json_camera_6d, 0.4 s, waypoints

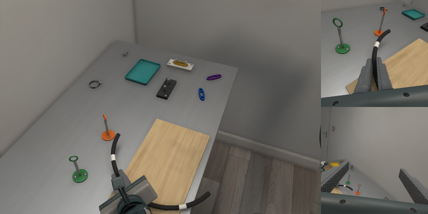R 225 -374 713, -94 28 -18, -33 -75 57, 128. L -119 199 767, -30 -18 94, 83 -54 17, 11. Camera 727, 1 -71 -71
{"right": {"position": [0.225, -0.374, 0.713], "rotation": [-0.027, -0.600, -0.799, -0.331, -0.749, 0.574], "gripper": 0.128}, "left": {"position": [-0.119, 0.199, 0.767], "rotation": [-0.473, -0.825, -0.309, 0.827, -0.537, 0.168], "gripper": 0.011}}

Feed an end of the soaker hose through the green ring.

{"right": {"position": [0.225, -0.374, 0.713], "rotation": [-0.026, -0.600, -0.799, -0.330, -0.750, 0.573], "gripper": 0.128}, "left": {"position": [-0.128, 0.234, 0.688], "rotation": [-0.610, -0.596, -0.523, 0.593, -0.781, 0.198], "gripper": 0.000}}
